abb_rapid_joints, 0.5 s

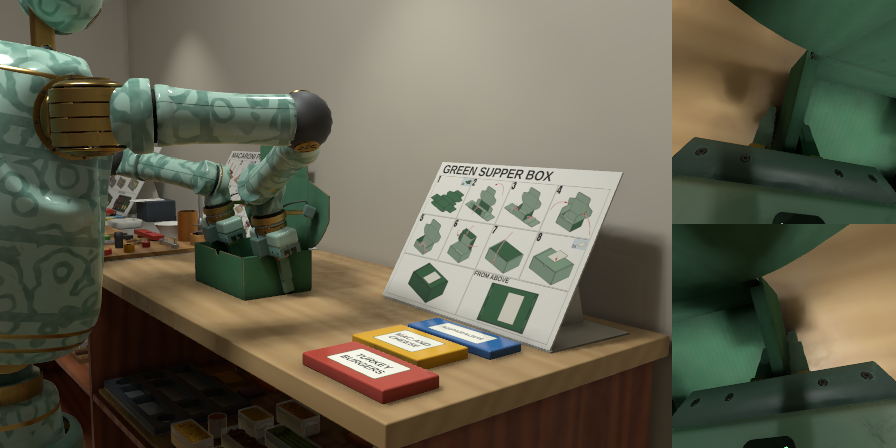R joints 102 21 -115 100 93 -76 109, 515 -79 20, 24 -1 -97, -5 -100 0, 13. L joints 84 35 -92 103 88 -92 96, 524 140 20, 25 -1 -97, -4 -100 0, 24. Torso joints 267. Base. Camera -249 -1223 327, 61 78 -13, 79 -62 0
T_ROB_R: MoveAbsJ [102.2,20.8,-115.2,99.5,93.3,-75.9,109.5], vmax, fine, tool0;
T_ROB_R: g_MoveTo 13.3;
T_ROB_L: MoveAbsJ [84.2,35.2,-91.8,103.0,88.1,-91.5,96.2], vmax, fine, tool0;
T_ROB_L: g_MoveTo 23.6;
Set_torso [267.3];
Set_base [0.0,0.0,0.0];

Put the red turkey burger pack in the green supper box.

T_ROB_R: MoveAbsJ [112.2,25.0,-113.3,109.9,102.2,-81.6,113.6], vmax, fine, tool0;
T_ROB_R: g_MoveTo 109.9;
T_ROB_L: MoveAbsJ [91.3,38.5,-90.6,111.8,96.5,-97.8,101.9], vmax, fine, tool0;
T_ROB_L: g_MoveTo 40.5;
Set_base [0.1,-0.2,0.0];
